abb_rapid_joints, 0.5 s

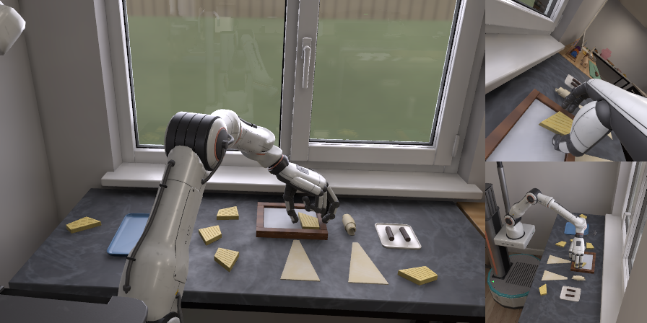R joints 12 36 79 -70 72 78, 705 -297 45, 1 -12 -99, 6 -99 12, 68, tips 21 22 176, 34 111 178, 9 111 178, -14 57 94, -31 56 82. Torso joints 394. Base. Camera -429 -220 696, 91 10 -39, 12 -99 1
MoveAbsJ [12.4,35.9,79.4,-69.6,72.2,77.7], vmax, fine, tool0;
g_MoveTo 67.6;
Set_thumb [21.3,22.0,176.4];
Set_index [33.5,110.8,178.4];
Set_middle [8.6,111.0,178.0];
Set_ring [-13.9,57.0,93.8];
Set_little [-30.7,56.3,81.9];
Set_torso [394.2];
Set_base [0.0,0.0,0.0];

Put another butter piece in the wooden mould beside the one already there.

MoveAbsJ [8.7,27.2,87.0,-69.2,78.9,78.6], vmax, fine, tool0;
Set_thumb [21.4,21.6,176.4];
Set_index [33.5,110.9,178.4];
Set_middle [8.6,110.5,177.9];
Set_ring [-14.1,56.7,93.2];
Set_little [-30.3,55.1,84.6];
